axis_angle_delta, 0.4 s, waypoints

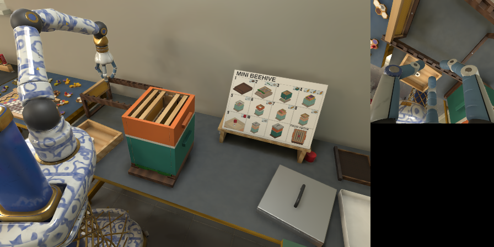R 562 -75 285, 2 6 -100, -37 -93 -6, 35, tips 0 -25 146, 22 13 147, -22 13 147. Base. Camera -601 -478 884, 78 -1 -62, -1 -100 0

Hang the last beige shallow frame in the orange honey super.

position: 11.2 10.1 -6.4; rotation: -0.57 -0.13 -0.81 0.6; gripper: 3.5; thumb: 0.0 0.0 0.1; index: -0.1 0.1 0.0; middle: 0.0 0.1 0.0
base: 0.0 0.0 0.0
